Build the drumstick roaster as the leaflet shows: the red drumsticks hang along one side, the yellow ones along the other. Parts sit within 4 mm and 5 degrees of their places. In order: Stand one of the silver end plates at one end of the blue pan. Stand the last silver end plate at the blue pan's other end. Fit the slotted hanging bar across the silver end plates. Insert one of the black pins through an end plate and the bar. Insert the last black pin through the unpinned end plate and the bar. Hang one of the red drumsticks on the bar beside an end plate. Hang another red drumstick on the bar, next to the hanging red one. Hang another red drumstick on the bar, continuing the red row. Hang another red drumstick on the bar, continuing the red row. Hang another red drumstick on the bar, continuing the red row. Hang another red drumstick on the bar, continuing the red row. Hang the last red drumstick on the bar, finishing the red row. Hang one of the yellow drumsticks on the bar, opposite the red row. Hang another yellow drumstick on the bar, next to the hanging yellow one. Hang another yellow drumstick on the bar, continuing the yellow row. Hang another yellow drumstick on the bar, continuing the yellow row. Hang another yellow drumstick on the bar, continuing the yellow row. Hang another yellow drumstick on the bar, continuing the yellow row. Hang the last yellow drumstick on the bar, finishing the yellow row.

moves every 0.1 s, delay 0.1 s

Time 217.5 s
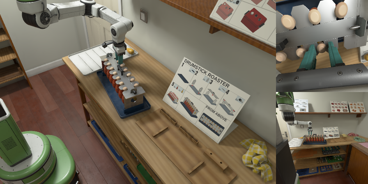C543 R474712550496600508456491590033e423646608

R502478505494503494500
R502477513493506492500
R502483528496511493500
R502492540499516496500
R502498548501520497500e468492515
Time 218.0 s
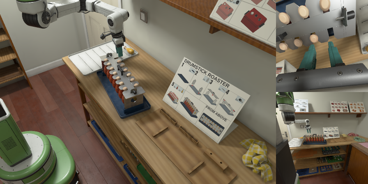C543 R475702559507600500468503595033e413642615

R502500553503521497500e468490514
R502500555504522498500
R502501554504522499500
R501507552503521500500
R500513551502521502500
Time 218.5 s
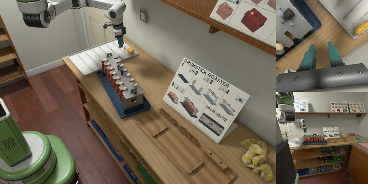C543 R476703589510599501510498599033e395639622

R500520549501521505500e495502501
R500525547501520507500
R500527546501519507500
R500528545501518505500
R500528545501519502500
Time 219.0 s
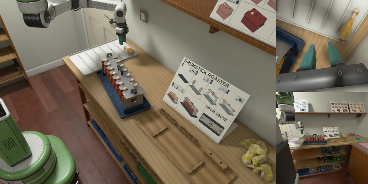C543 R476714612500600500542500591033e395641622

R501527545501519500500
R501527545501519500500
R502527545500519500500e512513493
R502527544500518499500e515512492
R502525541501516499500
